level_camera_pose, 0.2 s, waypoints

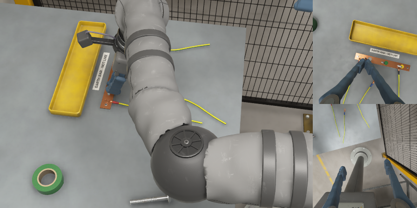R 268 513 613, 0 100 0, 25 0 97, 124. L -116 768 558, -31 95 3, 9 0 100, 0. Camera 807, -2 83 55, 100 2 0
R567628403500600500525500597124 L471692389469595503509500600000

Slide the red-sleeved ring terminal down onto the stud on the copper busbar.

L471692385464593507518500598009
